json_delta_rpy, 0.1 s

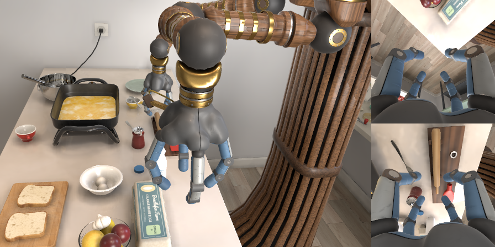R 558 -180 137, 0 0 -100, -69 73 0, 83, tips 0 -54 179, 49 0 179, 0 49 179, -49 0 179. L 581 664 407, 0 0 -100, 0 -100 0, 77, tips 0 53 179, 44 0 179, 0 -44 179, -44 0 179. Base. Camera 704 1191 844, -18 -85 -49, -98 16 8

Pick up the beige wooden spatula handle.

{"right": {"position": {"x": -2.3, "y": 2.4, "z": -7.6}, "rotation": {"roll": -0.2, "pitch": 0.4, "yaw": 0.5}, "grip": 0.28, "thumb": {"thumb_x": 0.0, "thumb_y": 14.2, "thumb_z": -4.0}, "index": {"index_x": -17.4, "index_y": 0.0, "index_z": -6.0}, "middle": {"middle_x": 0.0, "middle_y": -17.4, "middle_z": -6.0}, "ring": {"ring_x": 17.4, "ring_y": 0.0, "ring_z": -6.0}}, "left": {"grip": 0.36, "thumb": {"thumb_x": 0.0, "thumb_y": 6.7, "thumb_z": -1.0}, "index": {"index_x": -0.4, "index_y": 0.0, "index_z": -1.0}, "middle": {"middle_x": 0.0, "middle_y": 0.4, "middle_z": -1.0}, "ring": {"ring_x": 0.4, "ring_y": 0.0, "ring_z": -1.1}}}
